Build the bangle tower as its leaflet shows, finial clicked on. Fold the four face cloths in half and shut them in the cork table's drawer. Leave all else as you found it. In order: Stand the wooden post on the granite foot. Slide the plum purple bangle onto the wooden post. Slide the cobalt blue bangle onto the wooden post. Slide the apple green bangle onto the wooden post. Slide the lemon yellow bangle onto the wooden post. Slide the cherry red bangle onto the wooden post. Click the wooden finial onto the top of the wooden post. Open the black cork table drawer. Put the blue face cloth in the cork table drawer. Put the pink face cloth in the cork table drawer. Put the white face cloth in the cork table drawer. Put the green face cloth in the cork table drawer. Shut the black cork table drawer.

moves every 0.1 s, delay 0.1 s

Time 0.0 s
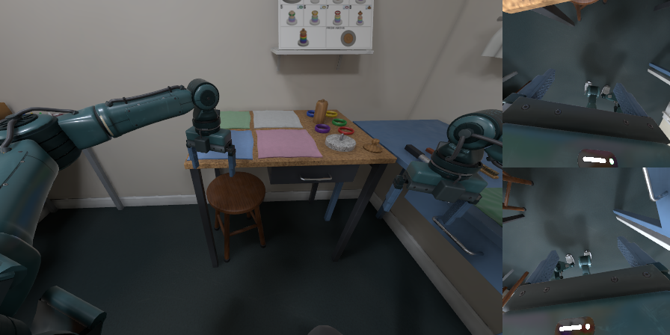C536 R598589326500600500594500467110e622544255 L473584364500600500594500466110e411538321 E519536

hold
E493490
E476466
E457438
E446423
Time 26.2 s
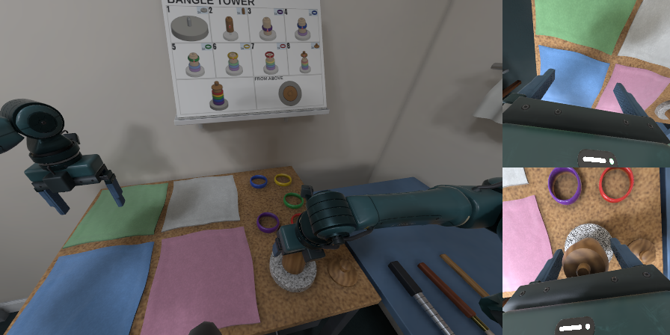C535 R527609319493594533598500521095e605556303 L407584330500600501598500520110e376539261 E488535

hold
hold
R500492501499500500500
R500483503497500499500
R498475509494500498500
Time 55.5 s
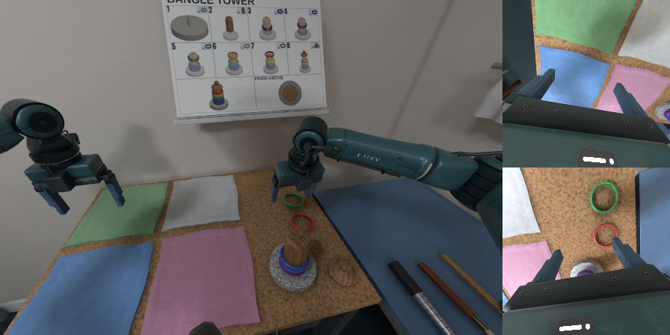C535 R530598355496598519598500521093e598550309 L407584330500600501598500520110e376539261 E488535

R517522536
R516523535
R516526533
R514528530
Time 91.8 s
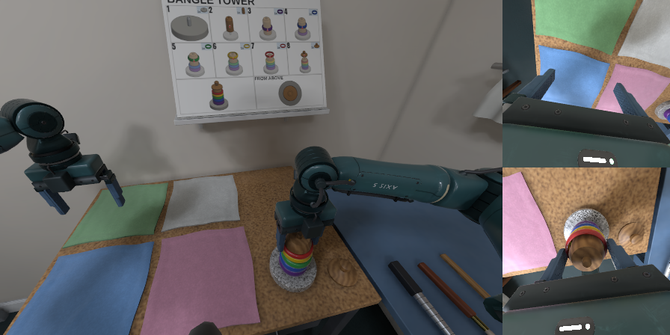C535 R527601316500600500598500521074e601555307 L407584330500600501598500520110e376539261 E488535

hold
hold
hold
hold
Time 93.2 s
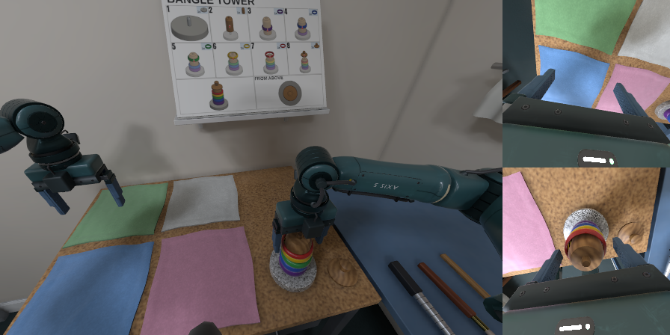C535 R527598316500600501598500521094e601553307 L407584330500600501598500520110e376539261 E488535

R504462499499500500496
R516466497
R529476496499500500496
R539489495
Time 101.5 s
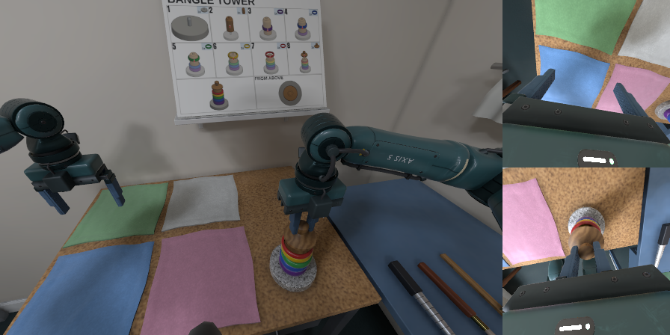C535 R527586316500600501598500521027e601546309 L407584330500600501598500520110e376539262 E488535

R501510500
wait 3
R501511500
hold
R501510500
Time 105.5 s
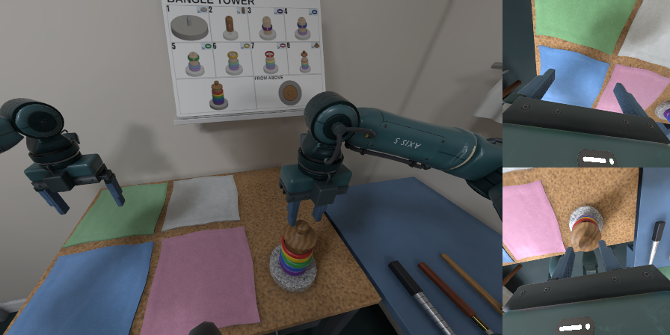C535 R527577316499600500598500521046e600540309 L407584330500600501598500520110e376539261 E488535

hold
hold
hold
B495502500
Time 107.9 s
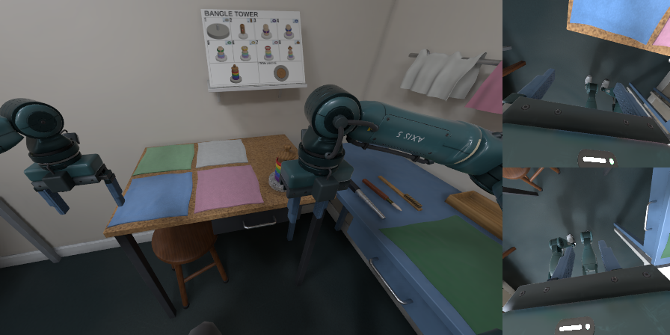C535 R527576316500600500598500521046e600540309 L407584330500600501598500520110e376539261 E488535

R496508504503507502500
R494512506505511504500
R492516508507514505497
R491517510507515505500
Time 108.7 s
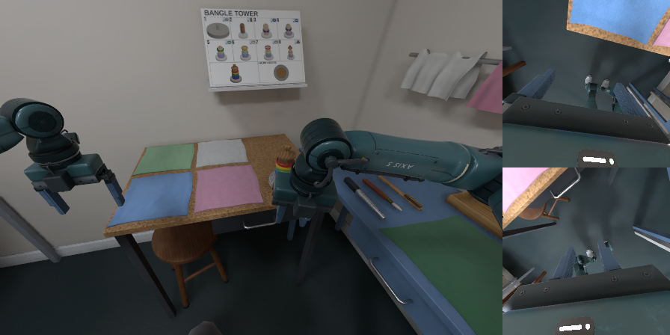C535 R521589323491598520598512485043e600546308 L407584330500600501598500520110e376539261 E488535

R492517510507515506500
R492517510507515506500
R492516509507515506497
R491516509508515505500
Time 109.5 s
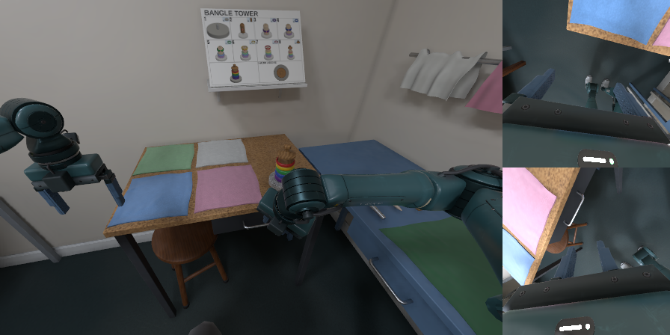C535 R515603332491589544579534449040e595557311 L407584330500600501598500520110e376539261 E488535

R493517510508515505497
R493517510508515505497
R493517510507515505500
R493517510507515505500
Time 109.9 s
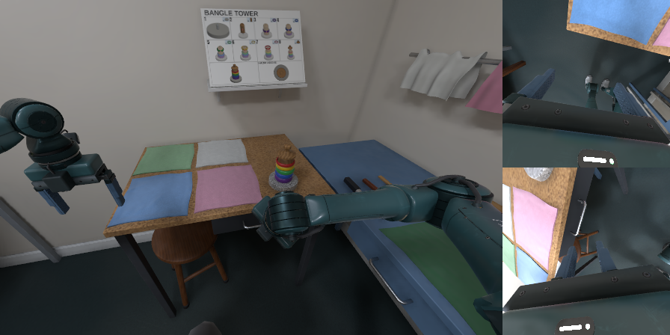C535 R512610336495583555563545437037e589564312 L407584330500600501598500520110e376539261 E488535

R494518511507515506500
R494518511507515506500
R494518512507515505500e483514502
R494519512508515505500e481509504
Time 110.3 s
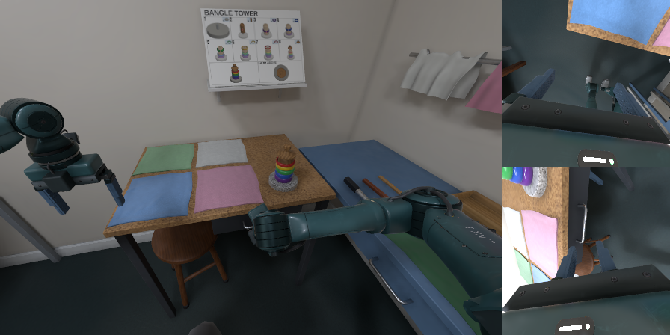C535 R509618341503577564544557430037e582571313 L407584330500600501598500520110e376539261 E488535

R495520513508515505497e481505505
R495522514507515505500e479501506
R496523517506515505500e478498507
R498527521506513505500e479496507
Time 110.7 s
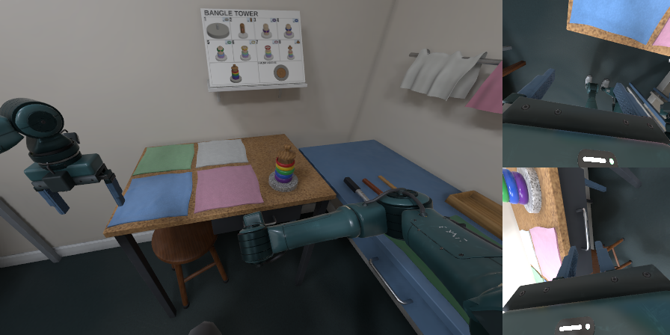C535 R507628347512570570523567429034e573572315 L407584330500600501598500520110e376539261 E488535

R501529525505509504500e482496506
R503526525502505502500e487492506
R504520521e491492505
R503514516e494494503
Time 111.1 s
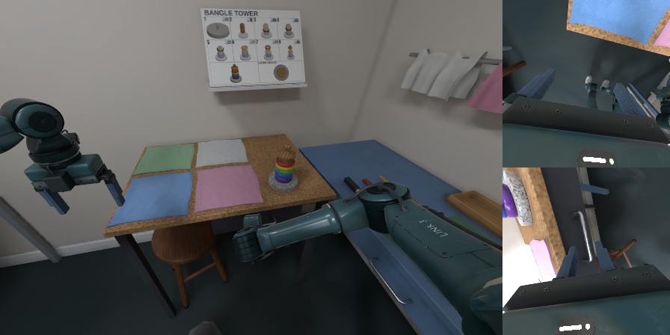C535 R508638357517567572514571431034e567569317 L407584330500600501598500520110e376539261 E488535

R502510511e496496502
R502505505e499498501
R501502501e501500500
hold
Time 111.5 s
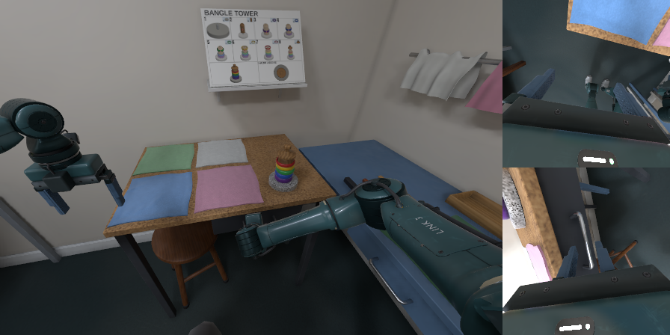C535 R509641360517568572514570430034e566569318 L407584330500600501598500520110e376539261 E488535

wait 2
R500502502
R501503503
R501504504
R501504504
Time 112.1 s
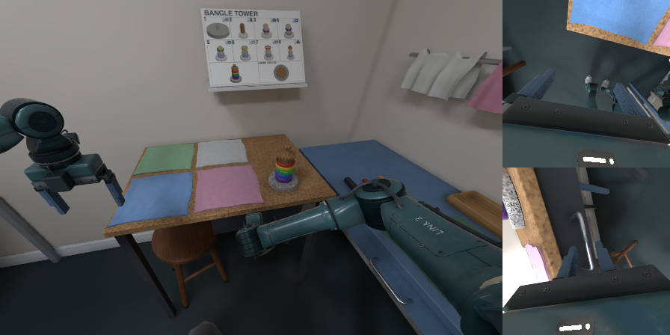C535 R509642361517568572514570430034e566569318 L407584330500600501598500520110e376539261 E488535

R501504504501500500500
R501504504
R501504504
R501504505
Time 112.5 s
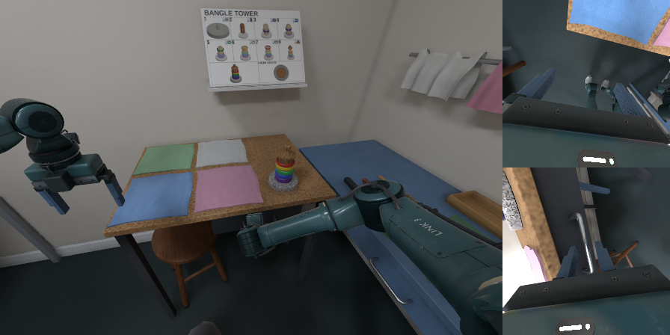C535 R509644363517567572514571431034e565570318 L407584330500600501598500520110e376539261 E488535

R501504504
R501504504
R501504504
R500504504
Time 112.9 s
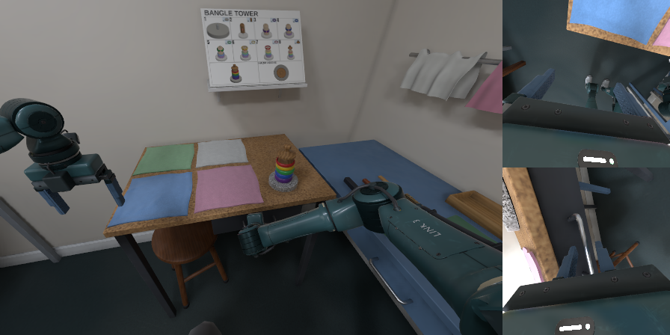C535 R510645365517567572514571431034e565571317 L407584330500600501598500520110e376539261 E488535

R500504504
R501503504
hold
hold
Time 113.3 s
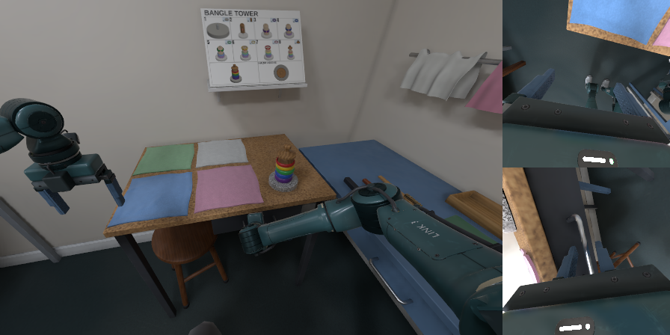C535 R510647367517567572514571431034e564571317 L407584330500600501598500520110e376539261 E488535

hold
R500500500500500500495
hold
R500500500500500500495
hold
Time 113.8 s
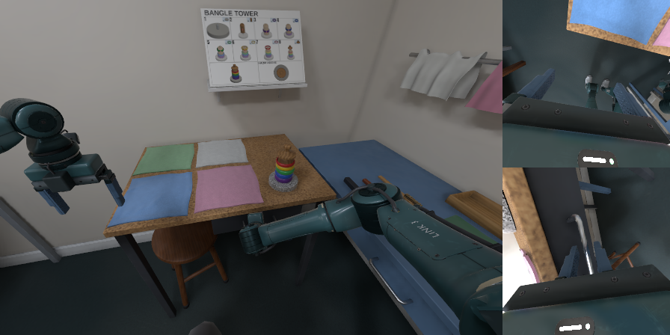C535 R510647367517567572514571431025e564571317 L407584330500600501598500520110e376539261 E488535

R500500500500500500495
hold
R500500500500500500495
hold
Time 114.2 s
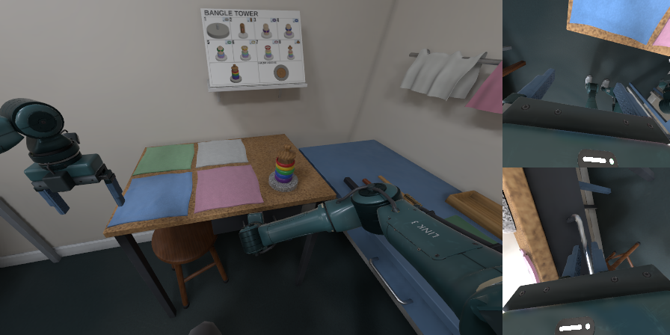C535 R510647366517567572514571431016e564571317 L407584330500600501598500520110e376539261 E488535

R500500500500500500495
hold
R500500499500500500497
hold
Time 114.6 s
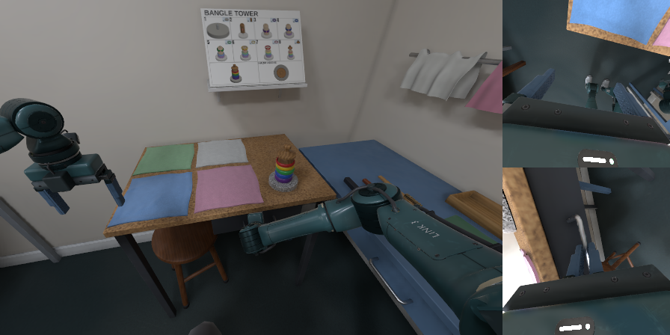C535 R510647367517567573515571431010e564571317 L407584330500600501598500520110e376539261 E488535

hold
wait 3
R500500498
R500500496
R501500494
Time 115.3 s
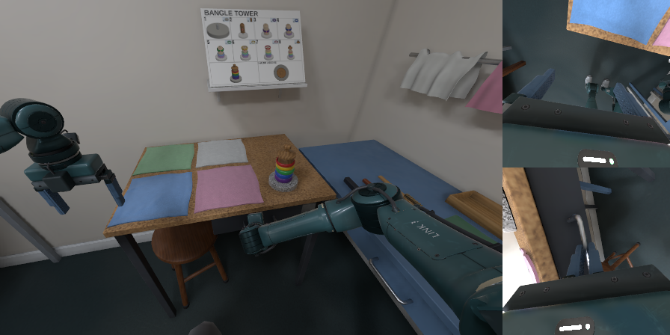C535 R510647366517567573515571431010e565571317 L407584330500600501598500520110e376539261 E488535

R501500494
R501500494
R501500494
R501500493
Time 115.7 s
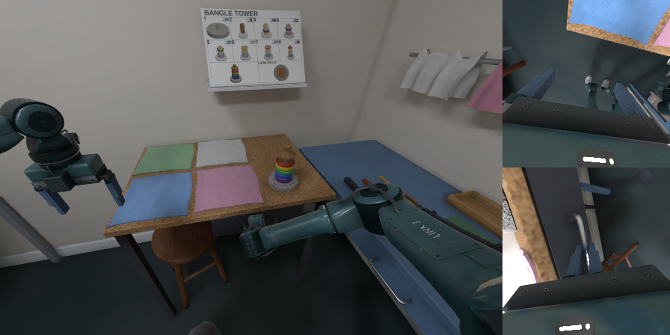C535 R511647363517567573515571431010e566571317 L407584330500600501598500520110e376539261 E488535

R501500494
R501500494
R501500494
R501500494
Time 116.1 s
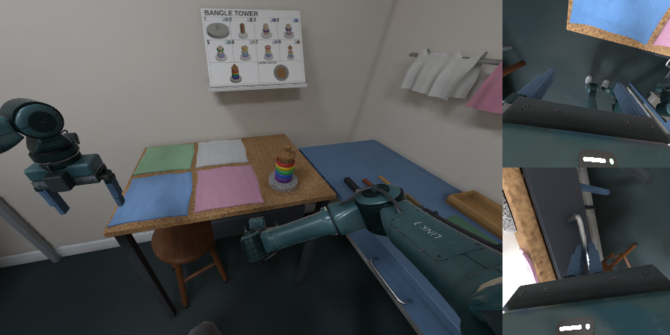C535 R511647361517567573515571431010e566571317 L407584330500600501598500520110e376539261 E488535

R500500494
R501500494
R501500493
R501500493
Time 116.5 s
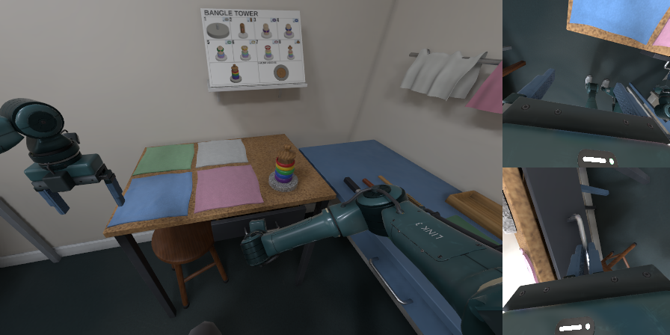C535 R512647359517567573515571431010e567572316 L407584330500600501598500520110e376539261 E488535

R500500494
R500500494
R500500494
R500500493
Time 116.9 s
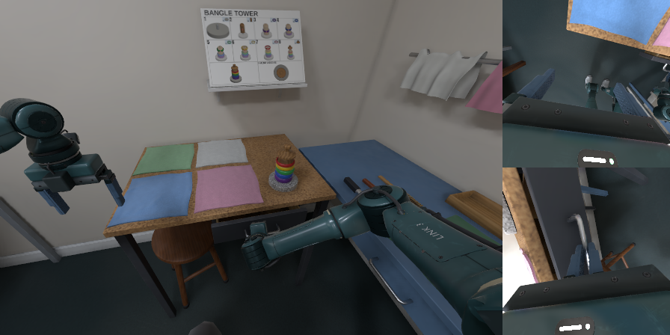C535 R512647356517567573515571431010e568572316 L407584330500600501598500520110e376539261 E488535

R500500493
R500500493
R500500494
R500500494
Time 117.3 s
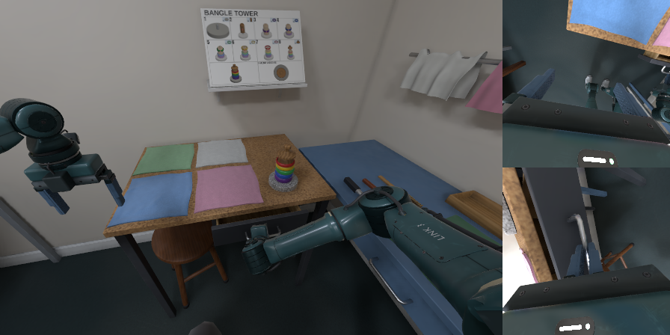C535 R513647354517567573516571431010e568572316 L407584330500600501598500520110e376539261 E488535

R500500493
R500500493
R500500493
R500500494
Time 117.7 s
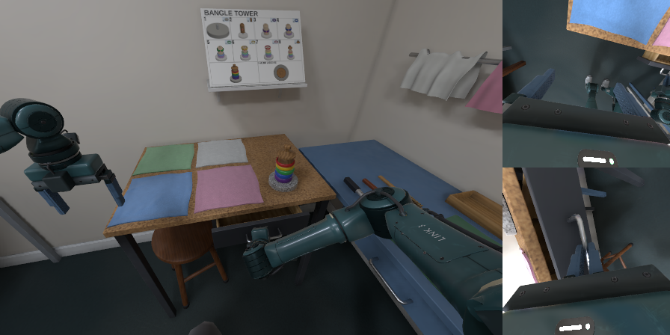C535 R514647351517567573515571431010e569573316 L407584330500600501598500520110e376539261 E488535

R500500494
R500500493
R500500493
R500500493
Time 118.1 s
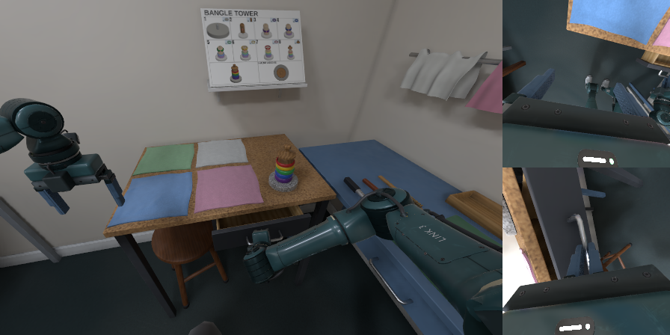C535 R514647349517567573516571431010e570573315 L407584330500600501598500520110e376539261 E488535

R500500494
R500500493
R500500493
R500500494
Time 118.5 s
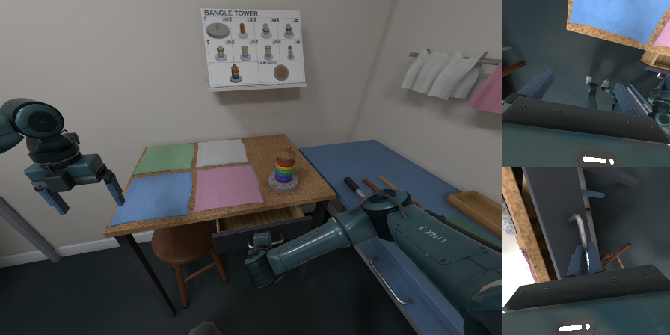C535 R515647346517567573516571431010e570573315 L407584330500600501598500520110e376539261 E488535

R500500494
R500500493
R500500493
R500500494
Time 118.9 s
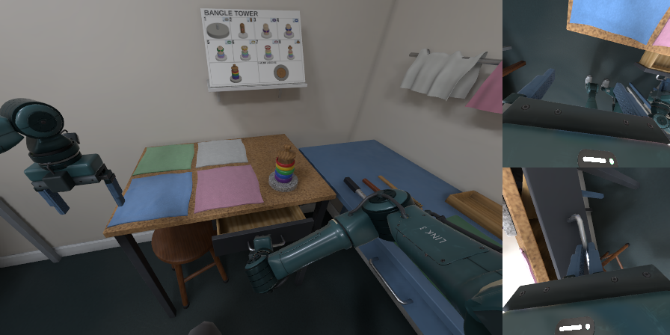C535 R515647344517567573516571431010e570573315 L407584330500600501598500520110e376539261 E488535

R500500494
R500500494
R500500493
R500500493
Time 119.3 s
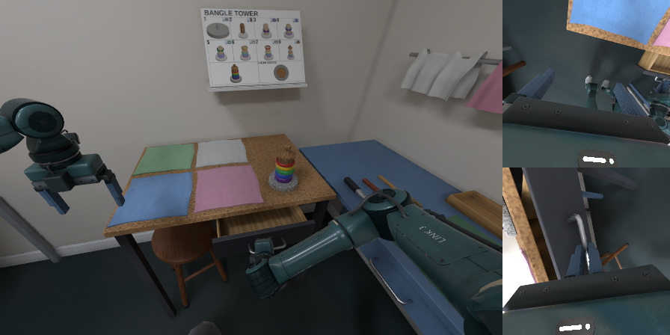C535 R516647341517567573515571431010e570573315 L407584330500600501598500520110e376539261 E488535

R500500494
R499500494
R500500493
R500500493
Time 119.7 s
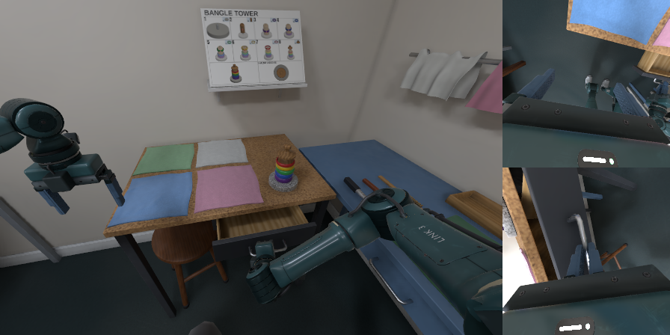C535 R516647339517567573516571431010e570573315 L407584330500600501598500520110e376539261 E488535

R500500494
R499500494
R499500493
R500500493
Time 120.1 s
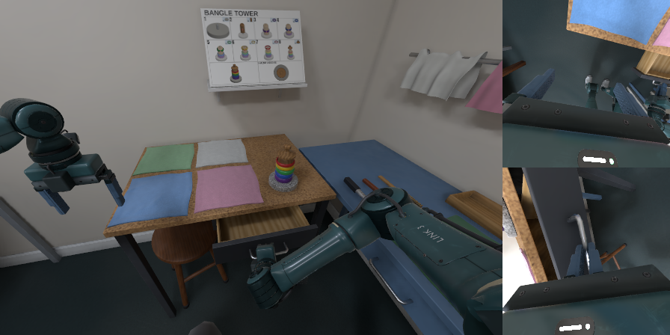C535 R517647337517566573516571431010e569573316 L407584330500600501598500520110e376539261 E488535

R500500493
R499500494
R499500494
R499500493
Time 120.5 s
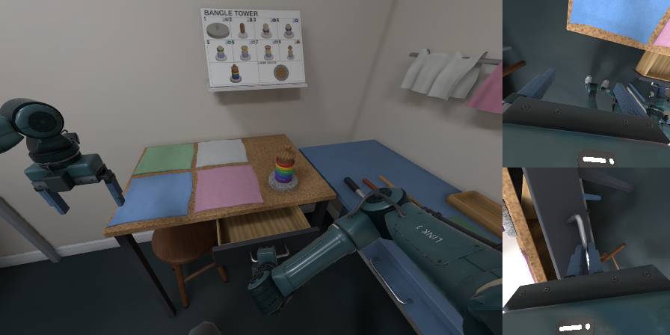C535 R517647334517566573515571431010e569573316 L407584330500600501598500520110e376539261 E488535

R500500493
R499500493
R499500493
R499500493
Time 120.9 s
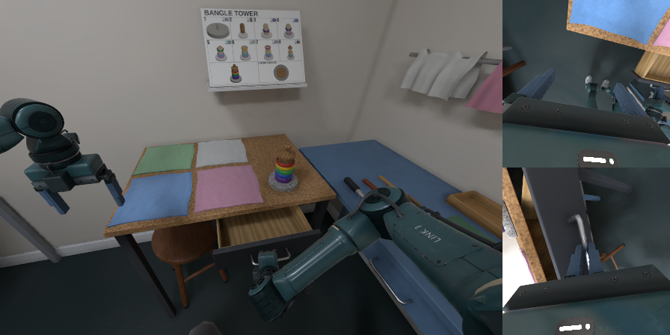C535 R518647332517566573516571431010e569573316 L407584330500600501598500520110e376539261 E488535

R499500493
R499500494
R499500494
R499500493
